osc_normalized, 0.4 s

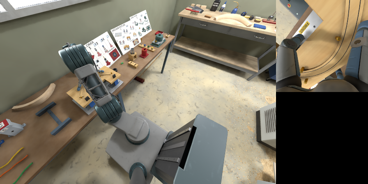R 607 -105 946, -7 0 -100, 100 -1 -7, 150, tips 0 -85 158, 126 0 136, 0 84 158, -126 0 136. Base. Head -55 55. Camera -19 104 1545, 33 -47 -82, -82 -57 0

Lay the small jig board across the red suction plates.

[0.008, 0.005, 0.053, 0.000, 0.000, 0.000, -0.87, 0.000, 0.000, 0.000, -0.010, 0.000, 0.010, 0.000, 0.000, 0.000, 0.000, 0.000, 0.000, 0.000, 0.000, 0.000, 0.000, 0.000]
